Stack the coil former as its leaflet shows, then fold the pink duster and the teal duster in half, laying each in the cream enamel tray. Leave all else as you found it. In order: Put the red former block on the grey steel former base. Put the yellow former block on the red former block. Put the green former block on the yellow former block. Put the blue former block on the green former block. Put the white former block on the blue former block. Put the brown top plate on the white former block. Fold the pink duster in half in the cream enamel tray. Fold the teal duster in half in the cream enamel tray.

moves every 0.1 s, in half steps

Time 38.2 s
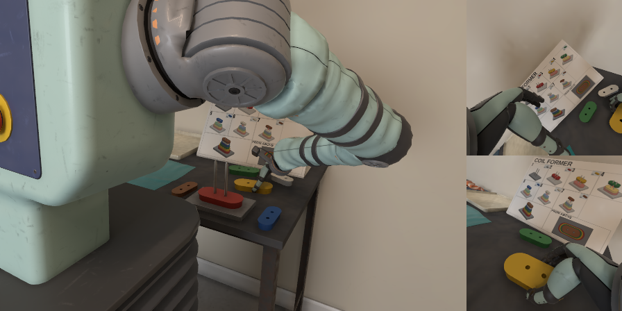C520 R526599459452587513526500597049t513509604i518570605m504571605e564533366 L495525473500600500457500410081t513510603i518411604m503410605e423522449

Rt500499500m499495500
hold
Rm500495500
Rm500495500
hold
Rt500506500i500497500m500498500
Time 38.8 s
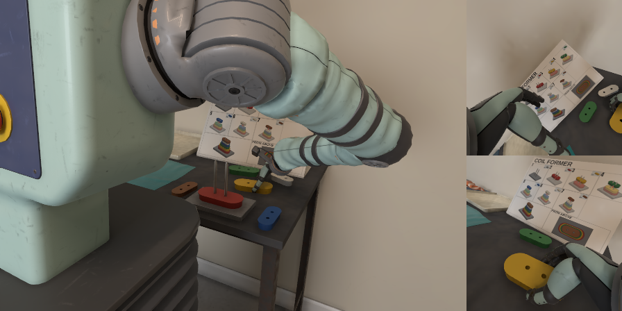C520 R526599459452587513526500597049t513508604i518572605m504568606e564533366 L495525473500600500457500410081t513510603i518411604m503410605e423522449

Rt501513499i500492500m500497499
Rt501518498i500489499m500495499
Rm500494499
Rt501515498i500488499m500491499
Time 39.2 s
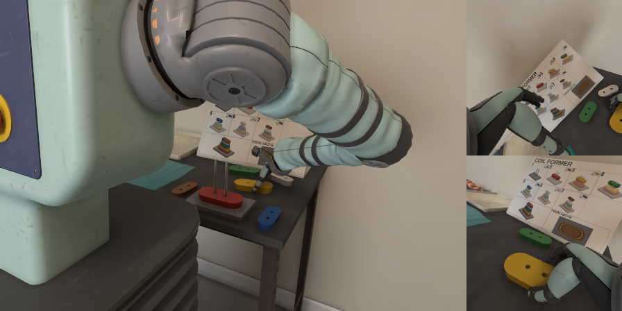C520 R526599459452587513526500597044t512513604i518570605m504568605e564533365 L495525473500600500457500410081t513510603i518411604m503410605e423522449

hold
hold
R497484497t502516498
R496464496
